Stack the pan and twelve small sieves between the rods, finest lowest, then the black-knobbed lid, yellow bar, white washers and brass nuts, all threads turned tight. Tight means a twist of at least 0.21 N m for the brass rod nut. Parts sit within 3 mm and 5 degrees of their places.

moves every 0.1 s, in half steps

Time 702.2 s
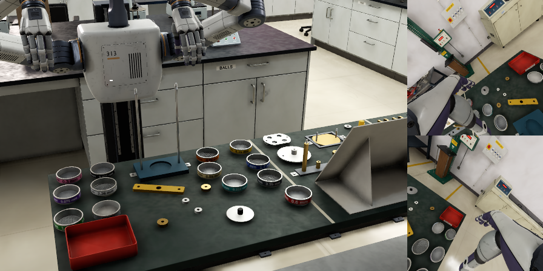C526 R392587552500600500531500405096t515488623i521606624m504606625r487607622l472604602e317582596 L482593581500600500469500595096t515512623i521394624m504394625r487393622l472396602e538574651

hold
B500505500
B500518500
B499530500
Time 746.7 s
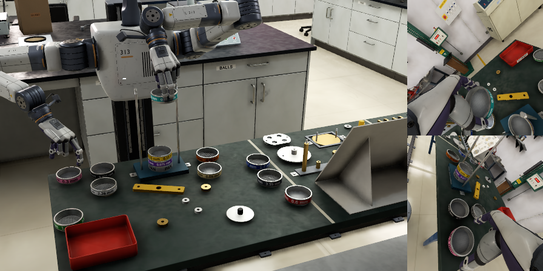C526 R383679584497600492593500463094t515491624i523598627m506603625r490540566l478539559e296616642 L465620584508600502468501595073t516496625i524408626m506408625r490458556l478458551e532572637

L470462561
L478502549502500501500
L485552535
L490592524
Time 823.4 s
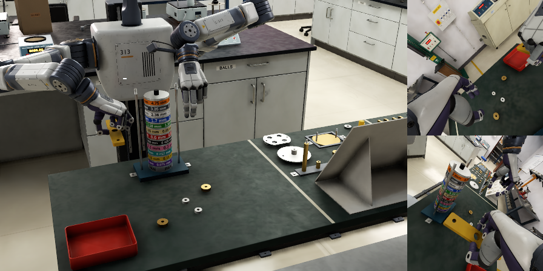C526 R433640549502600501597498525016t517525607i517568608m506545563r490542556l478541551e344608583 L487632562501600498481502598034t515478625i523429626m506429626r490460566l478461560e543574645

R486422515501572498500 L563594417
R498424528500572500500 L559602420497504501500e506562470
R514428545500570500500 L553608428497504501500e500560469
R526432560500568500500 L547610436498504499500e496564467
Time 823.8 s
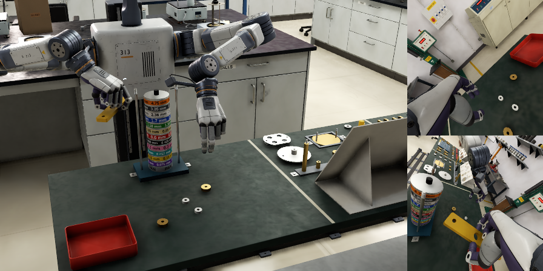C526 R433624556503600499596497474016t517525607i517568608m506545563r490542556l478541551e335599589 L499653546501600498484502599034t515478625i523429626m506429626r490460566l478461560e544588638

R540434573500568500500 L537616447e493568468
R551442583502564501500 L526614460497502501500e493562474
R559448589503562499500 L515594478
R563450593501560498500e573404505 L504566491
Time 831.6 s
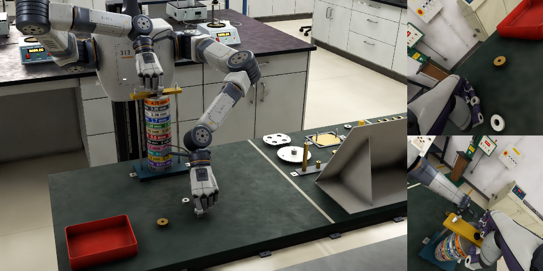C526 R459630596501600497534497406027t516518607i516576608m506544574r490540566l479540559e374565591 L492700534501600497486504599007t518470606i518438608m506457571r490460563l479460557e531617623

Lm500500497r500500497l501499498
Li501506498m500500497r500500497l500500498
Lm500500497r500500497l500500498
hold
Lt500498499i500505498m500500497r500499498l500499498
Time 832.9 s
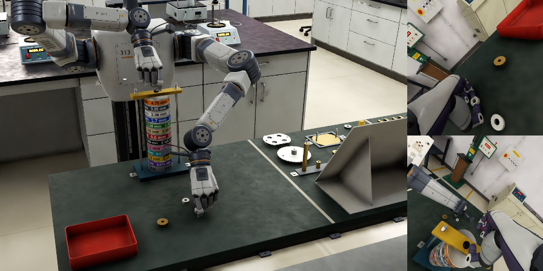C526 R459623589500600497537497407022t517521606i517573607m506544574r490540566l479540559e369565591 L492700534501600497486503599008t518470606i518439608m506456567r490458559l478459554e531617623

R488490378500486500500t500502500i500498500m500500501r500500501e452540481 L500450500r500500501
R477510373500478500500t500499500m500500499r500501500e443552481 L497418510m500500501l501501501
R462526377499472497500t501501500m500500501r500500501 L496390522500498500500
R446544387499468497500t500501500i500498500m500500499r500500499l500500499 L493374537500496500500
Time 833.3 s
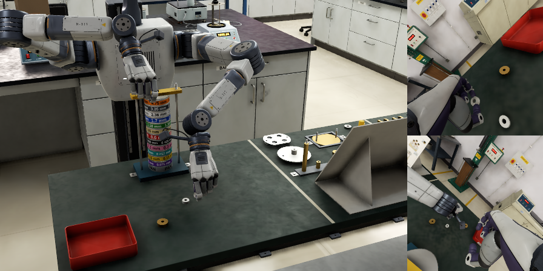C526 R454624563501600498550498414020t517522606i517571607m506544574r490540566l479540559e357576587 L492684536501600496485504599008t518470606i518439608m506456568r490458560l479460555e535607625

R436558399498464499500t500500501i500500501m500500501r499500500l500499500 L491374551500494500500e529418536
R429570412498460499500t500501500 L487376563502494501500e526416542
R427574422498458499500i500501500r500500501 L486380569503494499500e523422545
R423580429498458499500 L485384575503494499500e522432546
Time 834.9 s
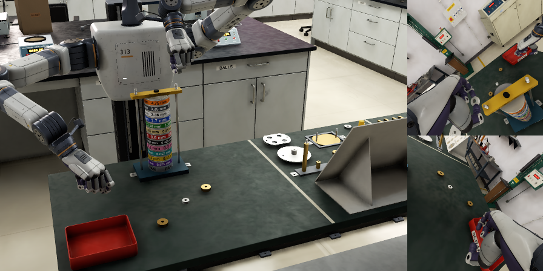C526 R420677526503600499593497463019t517524606i517571608m506544575r490540566l479539559e335615587 L476614602501600496468504595008t518470606i518439608m506456568r490458560l479460555e544561661

hold
hold
hold
R517496506500504500500 L499518497
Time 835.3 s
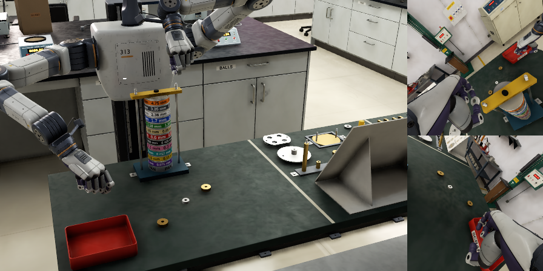C526 R420677526503600499593497463019t517524606i517571608m506544575r490540566l479539559e335615587 L476615603502600496467504594008t518470606i518439608m506456568r490458560l479460555e544561661

R539492512500508500500 L500534496
R574488523500514500500 L500536496
R602486532500518500500e553472473 L501528498
R625490541500520500500e574464467 L500522500
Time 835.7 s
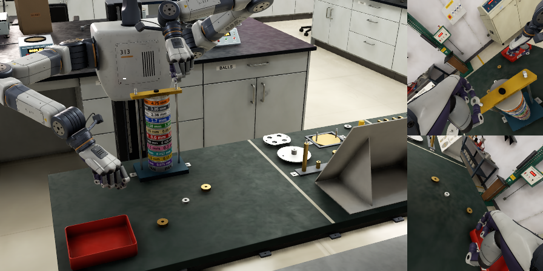C526 R434675531503600499589497454019t517524606i517571608m506544575r490540566l479539559e342611584 L475621602502600497467504594008t518470606i518439608m506456568r490458560l479460555e544563658

R636498544500522500500 L502520501
R640506546500522500500 L500520500
R638512545498522499500 L500522500e500502496
R630522544501520498500 L500520500e500500496
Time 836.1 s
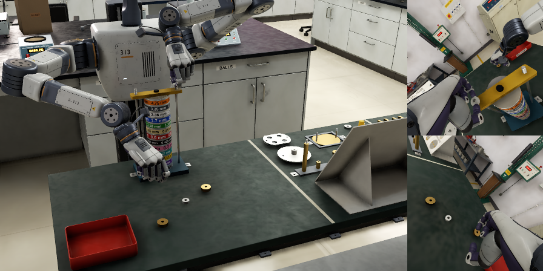C526 R463675540502600498581497441019t517524606i517571608m506544575r490540566l479539559e364607577 L475626602502600497467504594008t518470606i518439608m506456568r490458560l479460555e544564657

R617530539501518498500 L500514500
R582538529500514500500 L500508500
R548542517498508499500
R517528506
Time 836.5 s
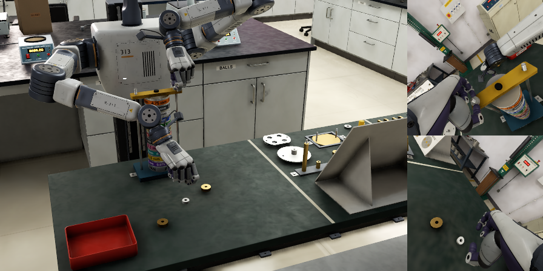C526 R481683546502600498575497434019t517524606i517571608m506544575r490540566l479539559e382612575 L476628602501600497467504594008t518470606i518439608m506456568r490458560l479460555e544565656

R505510503
hold
R500500500
hold
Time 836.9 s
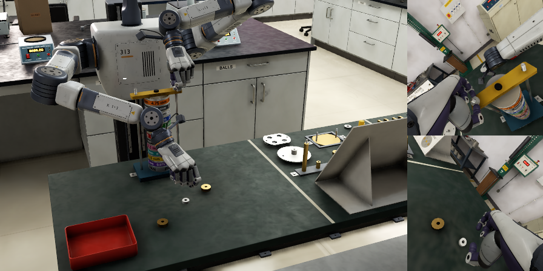C526 R482684547503600497575496433019t517524606i517571608m506544575r490540566l479539559e383613575 L476628602502600497467504594008t518470606i518439608m506456568r490458560l479460555e544565656

hold
L503500499
hold
hold
L500502500
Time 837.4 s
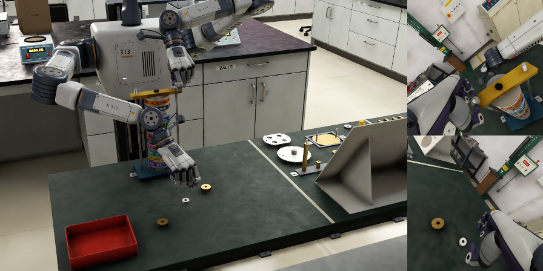C526 R482684547503600498575496433019t517524606i517571608m506544575r490540566l479539559e382613575 L476628602502600497467504594008t518470606i518439608m506456568r490458560l479460555e544565656

hold
hold
R500516500e504504500 Lt500499500
R499532502e507510499 Li500501500
R499552502 Lt500501500i500499500
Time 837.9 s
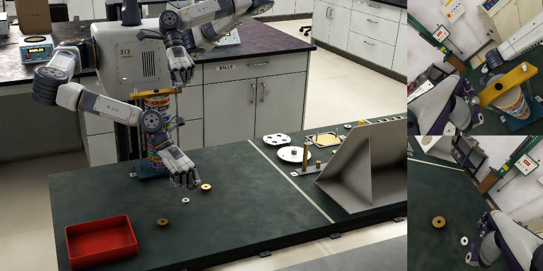C526 R481687547503600498575496434019t517524606i517571608m506544575r490540566l479539559e383614575 L476628602502600497467504594008t518470606i518439608m506456568r490458560l479460555e544565656

R500558500 Lt500504500i500497500
R500554500 Lt499506500i499495500
R500540500 Lt499509501i499490499m500501503r500500502l500500502
R500528500 L500500500t498508501i498490499m500501505
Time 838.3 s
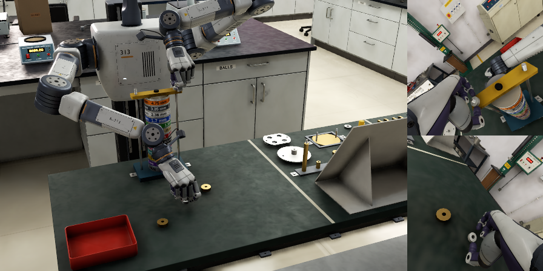C526 R481698547503600498575496433019t517524606i517571608m506544575r490540566l479539559e385621575 L476628602502600497467504594017t517476606i518433608m506456568r490459561l479460555e544565656

R500518500 Li499494500
Lt500501500i500500501m500500503r500500502l500500502
R500502500 Lt501497500
Lt501496499i500502500m500500501r500500502l500500502
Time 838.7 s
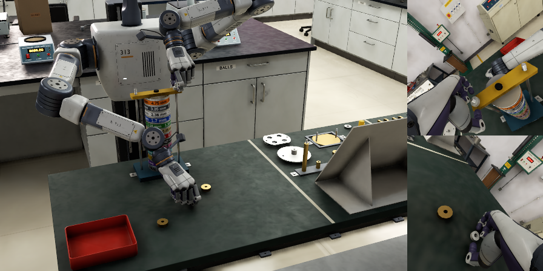C526 R481700547503600498575496433019t517524606i517571608m506544575r490540566l479539559e385623575 L476628602502600497467504594023t517480607i517428608m506457573r490459563l479460558e544565656

Rt500499501 Lm500500501
Lr500501501
Lt500499500r500501501l500501501
Rt501504500i501495500
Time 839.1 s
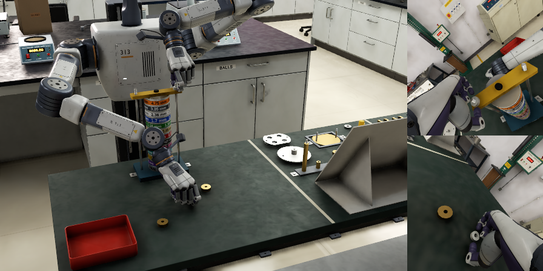C526 R481700547503600498575496433019t517524606i517571608m506544575r490540566l479539559e385623575 L476628602502600497467504594019t517477606i517429608m506457574r490459565l478461559e544565656

Lr500501501
Rt501504500i501495500 Lr500500501
Ri500495500
Rt500502500i500495500
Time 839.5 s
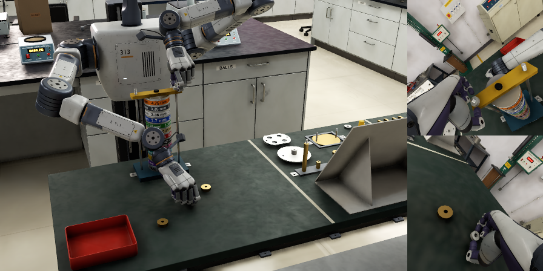C526 R481700547503600498575496433012t517528606i518565608m506544575r490540566l479539559e385623575 L476628602502600497467504594019t517477606i517429608m506457574r490460566l478461560e544565656

Ri500495500
Rt500503500i501495500
Rt500499500i500499499
Rt500502499i500498498m500500498r500500498l500501499
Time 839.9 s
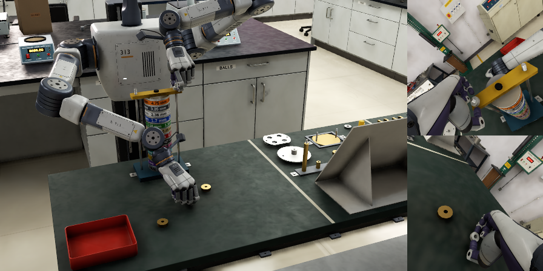C526 R481700547503600498575496433009t517528606i518561608m506544575r490540566l479539559e385623575 L476628602502600497467504594019t517477606i517429608m506457574r490460566l478461560e544565656

Rt500504499i500497498m500500497r500500497l501500497
Rm500500497r500500497l501500497
Ri501495499m500500497r500500497l501501497
Rt500503499i501494498m500500497r500500497l501500497
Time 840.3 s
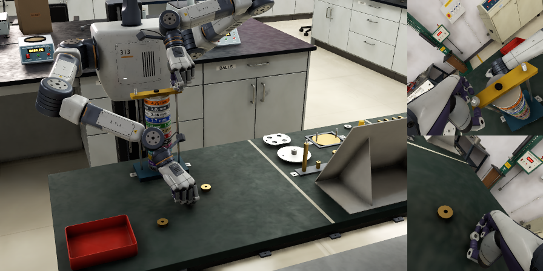C526 R481700547503600498575496433007t517530606i518562608m506544571r490540562l479540556e385623575 L476628602502600497467504594019t517477606i517429608m506457574r490460566l478461560e544565656

Rm500500497r500500497l500500498
Rm500500497r500500497l500500498
hold
Ri501495498m500500497r500501498l500501498
Rt500502499i501496498m500500497
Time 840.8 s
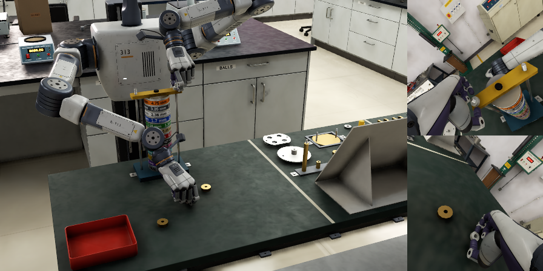C526 R481700547503600497575496434007t518531606i518562608m506544566r490540559l479540553e385623575 L476628602502600497467504594019t517477606i517429608m506457574r490460566l478461560e544565656

Rt500501499r499501499l500501499
Rm500501500r499501500l500501501 L500496500
Rm500500501l500500501 L503478499
Rm500500502r500501501 L506458496500504500500
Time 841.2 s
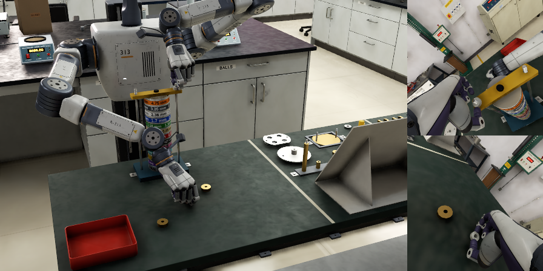C526 R481700547503600498575496433007t518531606i518562608m506544565r490541559l478541553e385623575 L476625602502600496467504594019t517477606i517429608m506457574r490460566l478461560e544565657

Rl500500501 L518454491502510501500
R502496501r500500501 L532464480502518501500
R503478499i500497499m500500501l501500501 L554490466502532501500
R501452498e495464497 L570520456502542501500e566568539
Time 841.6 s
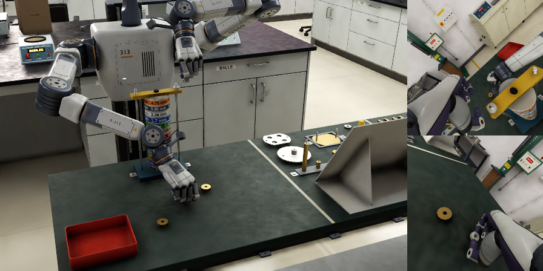C526 R481697547503600497575496433007t518531606i518562608m506544567r490541560l479541554e385622575 L484620596501600498484502599019t517477606i517429608m506457574r490460566l478461560e551569663

R496418503500504500500e487444496 L576550446502548501500e562580533
R492392507500506500500e479432498 L566570439500552500500e548580519
R483378512502510501500e472426502 L548588434500550500500
R474374516502512501500e466426506 L532598431500544500500
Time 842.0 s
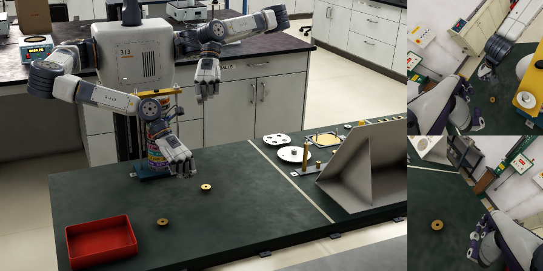C526 R479675549503600497571496429007t518531606i518562608m506544567r490541560l479541554e380609575 L497635583500600499520501598019t517477606i517429608m506457574r490460566l478461560e561585666

R467370522500516500500e462424510 L516606430500540500500
R464374529500518500500e464428514 L505610431500536500500
R460376536502520501500e464426518 L498616437500532500500
R455382542502522501500e464428523 L497620443500530500500
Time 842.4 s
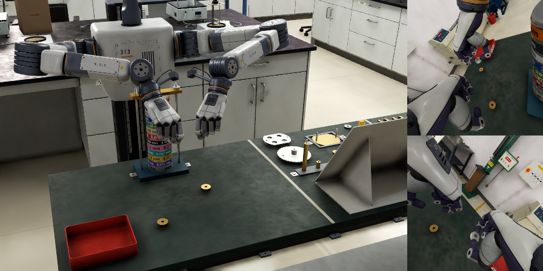C526 R471648555503600497561496421007t518531606i518562608m506544567r490541560l479541554e372593578 L498658570500600500544500590019t517477606i517429608m506457574r490460566l478461560e561597657

R449386553502522501500e463432526 L497618456500524500500
R444394564501520503500e461436530 L497610470500516500500
R442402572501520503500e459438533 L496586485
R439412579502520501500e460442536 L495560496498502499500
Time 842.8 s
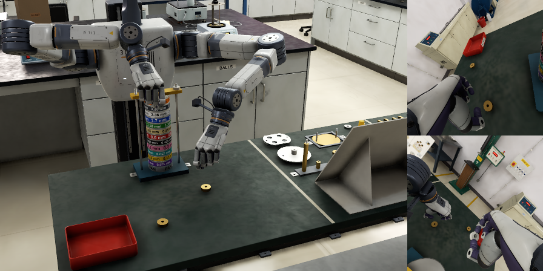C526 R459627569502600496548496412007t518531606i518562608m506544567r490541560l479541554e364579584 L498679564500600501553499585019t517477606i517429608m506457574r490460566l478461560e558608649

R436420585502520501500e459446538 L498530499
R435428586502518501500e461450539
R443446581502516501500
R451464568502514501500
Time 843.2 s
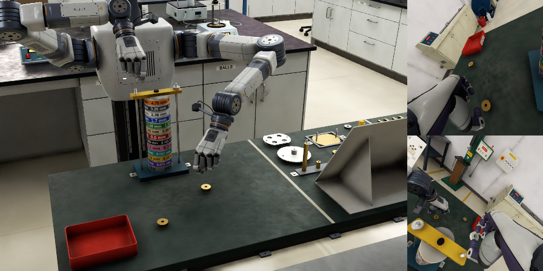C526 R447614586502600496537496407007t518531606i518562608m506544567r490541560l479541554e355569592 L498681564500600500553500585019t517477606i517429608m506457574r490460566l478461560e557610648

R467494544501510503500
R482512523501506503500
R494514508
R499506502
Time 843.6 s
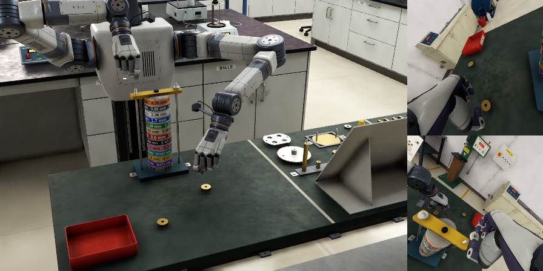C526 R443615591501600496533496406007t518531606i518562608m506544567r490541560l479541554e353568594 L498682564500600500553500585019t517477606i517429608m506457574r490460566l478461560e557610648

hold
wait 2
Lt500502504i500497506m500500504
Lt501511514i501486515m499495523
Lt502524517i503474516m498472544
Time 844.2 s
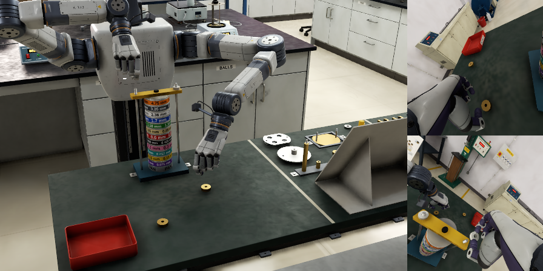C526 R443615591501600497533496406007t518531606i518562608m506544567r490541560l479541554e353568594 L498681564500600500553500585025t517480612i517424616m507457582r490460566l478461560e557610648

Lt498531511i504474509m497448543
Lt498524503i506482501m498446525
Lt497512499m503463506
Lt499504499i503496499m503484500
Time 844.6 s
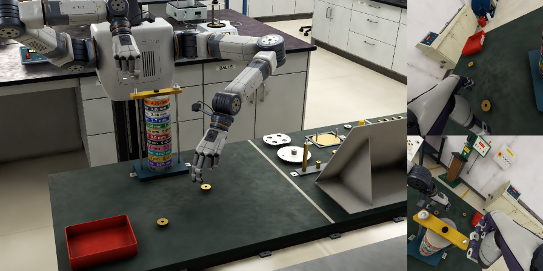C526 R443615591501600497533496406007t518531606i518562608m506544567r490541560l479541554e353568594 L498681564500600500553500585096t516511623i523396624m504400625r490460566l478461560e557610648

Li501498500
Lm501498500
hold
hold
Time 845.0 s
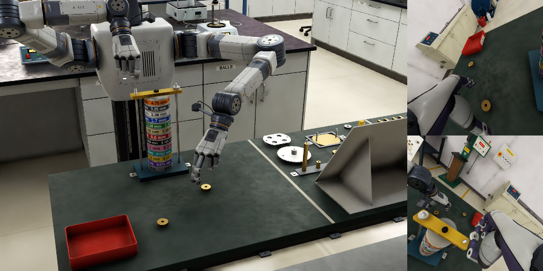C526 R443615591501600496533496406007t518531606i518562608m506544567r490541560l479541554e353568594 L498681564500600500553500585096t515512623i524394624m506394625r490460566l478461560e557610648

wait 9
R499512502 Lt500486501i500508501m500509500
R497524501 Lt500483501i500512501m500513500
R496532500 Lt500484501i500513500m500512500
R496530498 Lt500486500i500511500m500512500
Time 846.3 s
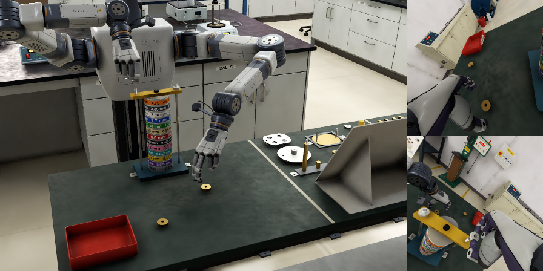C526 R443619591501600496533496406007t518531606i518562608m506544567r490541560l479541554e353569593 L498681564500600500553500585075t515496624i524406625m506406625r490460566l478461560e557610648

R498524499 Lt500487500i500512500m500512500
R500518500 Lt500494500i500513500m500512500
R500514500e500500500 Lt500496500i500505500m500506500
R500514500 Li500505500m500505500
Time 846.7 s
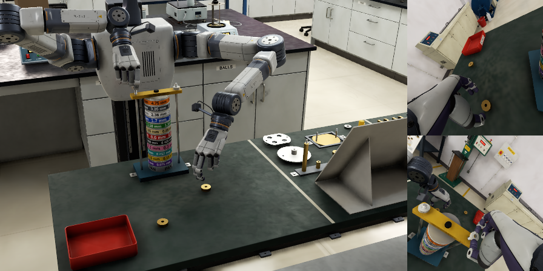C526 R442623591501600497533496406007t518531606i518562608m506544567r490541560l479541554e353571592 L498681564500600500553500585051t515486624i524420625m506419625r490460566l478461560e557610648

R500518500t499500500i501496498m500500501r500500501 Lt500499500i500501500m500501500
R500520500 Lt500497500i500503500m500502500r500500498l501499498
R500518500 Lt500499500i500501500r500500499l501500500
R500514500 Lt500497500i500502500m500503500r500500498l501500499
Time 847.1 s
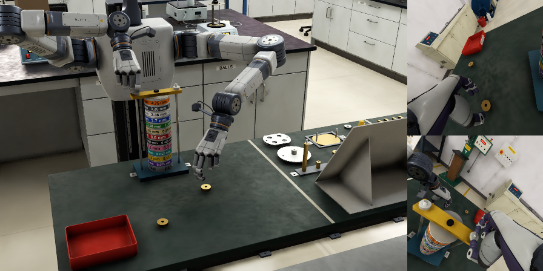C526 R443627591501600497533496406008t517530607i518561608m506544568r490541561l479541554e354572591 L498681564500600500553500585046t515483624i523422625m506421625r490460565l479461559e557610648

R500508500 Lm500501500r500500501l500500501
R499504502 Lt500501500i501500500m500501500
Li500499500
R500502500
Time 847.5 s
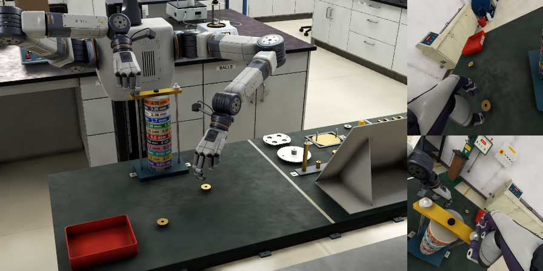C526 R443628591501600496533496406008t517530607i518561608m506544568r490541561l479541554e354572590 L498681564500600500553500585045t515483624i524423625m506423625r490460566l479461559e557610648

hold
hold
Ri500498499 L498516499
Ri500499500 L498534499
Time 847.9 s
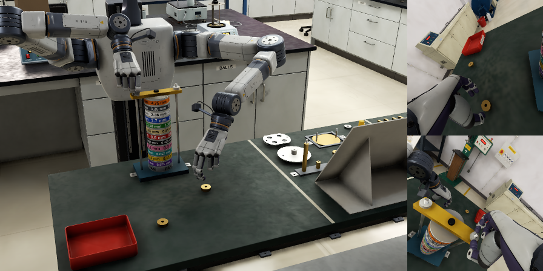C526 R443628591501600496533496406008t517530607i518561608m506544568r490541561l479541554e354572590 L498682564500600500553500585046t515484624i524422625m506423625r490460566l479461560e557610648

Rt500498500i500502500 L498552499
Rt500495501i500504500 L500556500t500495500i500505500m500505500
Rt499491501i499509499m500500502r500500501l500499501 L501548498
Rt500494500m500500504r500500502 L500532500i500505500m500505500
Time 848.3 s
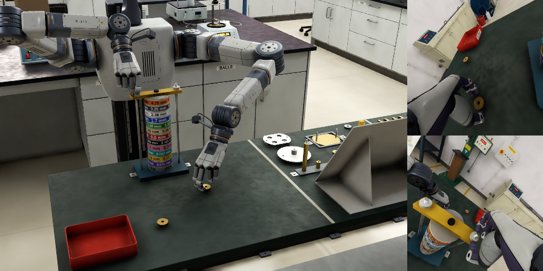C526 R443628591501600497533496406015t517525607i518566608m506544569r490541561l479540555e354572590 L498693564500600500553500585039t515481624i523426625m506426625r490460566l479461560e556616646

Rt500495500m500500504l500500503 L500518500t500496500i500505500m500505500
Rt500500499i500501500m500500503r500500502 L500506500t500496500i500505500m500505500
Rm500500502r500500502l500500502 Li500505500m500505500
Rr500500502l500500502 Lt499496500i500505500m500505500
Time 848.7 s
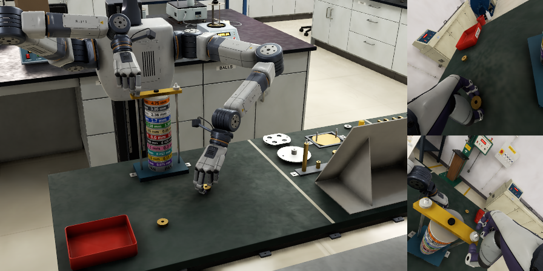C526 R443628591501600497533496406020t517522606i517571607m506544573r490541563l478540558e354572590 L498695564500600500553500585029t516476624i523432625m506432625r490460566l479461560e556617646

Rt500501500m500500501 Lt499496500i500505500m500505500
Rr500499501l500500501 Lt500499500i500505500m500500499
Rr500499501l501499501 Li500501500m500501500
Lt501493499i500502499m500503499r500500499l500500499
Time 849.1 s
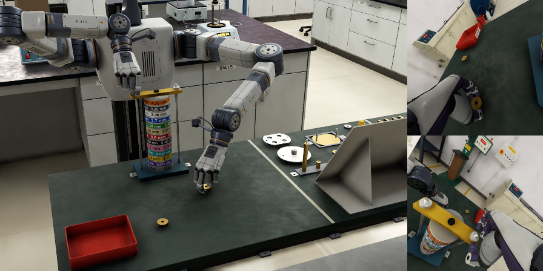C526 R443628591501600496533496406019t517523606i517571607m506544574r490541565l478540559e354572590 L498695564500600500553500585026t515476625i524436626m506434625r490460566l479461560e556617646

Lt501487497i499504498m500506498r500500497l500500497
Rr500500501 Lt501488497l501500497
Li499505499m500506498r500500497
Lr500500497l501499498
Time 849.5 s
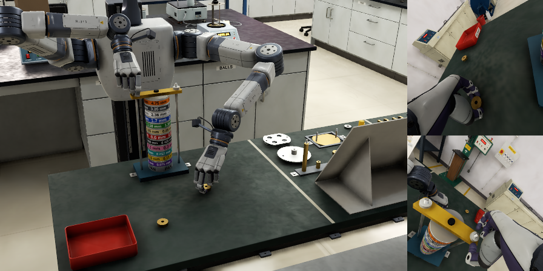C526 R443628591501600497533496406019t517523606i517571607m506544574r490540566l479539560e354572590 L498695564500600500553500585024t516474624i524435625m507434625r490460563l479461557e556617646

Ll500500498
Li499506498r500500497l500500498
Lr500500497l500500498
L500496500
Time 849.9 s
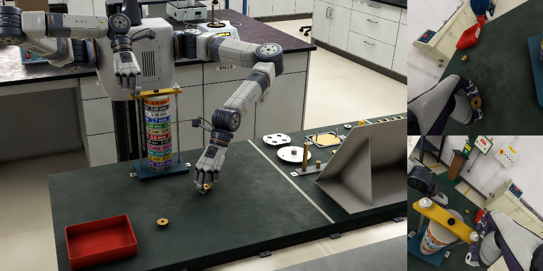C526 R443628591501600496533496406019t517523606i517571607m506544574r490540566l479539560e354572590 L498695564500600500553500585024t515474624i523436625m507435625r491460559l479460554e556617646

L500476500t500489498r499499498l500499498
R500496500 L500450500
R498476499 L502416501500496500500e507454512
R500454496500498500500 L505392503500488500500i500505499r500499498l500499499e512442521
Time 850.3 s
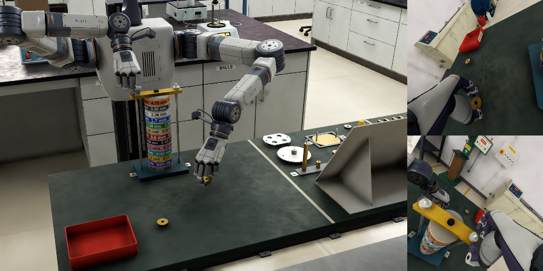C526 R443626591501600497533497406019t517523606i517571607m506544574r490540566l479539560e354572591 L498686564500600500552500586024t515474624i523436625m507435625r490459558l479459552e557612647

R502444477500490500500 L513376506500476500500t501487497m499506498e510432525
R508450453500482500500 L517376511500464500500t501486497i499506499m499507498r500499499l500499499
R513472419502470501500 L512378517500454500500t501485496m499508497r500498499
R519496393502458501500e475548483 L500384527502448501500m500508497
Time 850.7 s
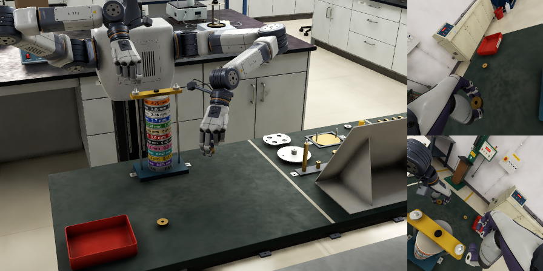C526 R444616581501600497545497411019t517523606i517571607m506544574r490540566l479539560e350574591 L500660566500600499530501595023t515474624i524436626m506435625r490458556l478458551e559599653

R523526380501454498500e485558477 L487390540502446501500i499507498
R529550383501454498500 L474394549501446498500
R531568391500456500500 L461398557501448498500e472424502
R536580395500456500500 L454400562501448498500e462416499
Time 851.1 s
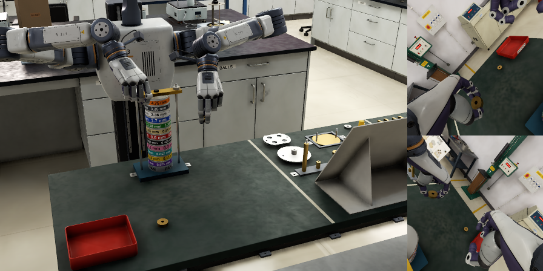C526 R450625557501600500572499430019t517523606i517571607m506544574r490540566l479539560e350587585 L496637576500600499491501600023t515473624i524436626m506435625r490457556l478458551e556584657

R537588402498458499500 L448406566503450499500e453418495
R537594407498462499500 L444410568503450499500e445418493
R537598411500464500500 L442414569502450501500e438416494
R538602414500464500500 L442418569502452501500e430416497
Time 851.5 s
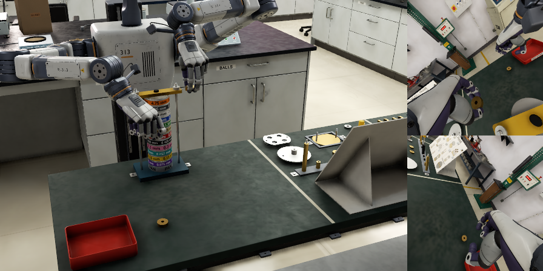C526 R458644537500600500589500454019t517523606i517571607m506544574r490540566l479539560e360600578 L485618590500600499455501590023t515473624i524436626m506435625r490457556l478458551e546567656

R537608420498466499500 L450438562503456499500
R533614427498470499500 L457460552503464499500
R529618441500476500500 L469488536503476499500
R522612455499482502500 L484510519503486499500
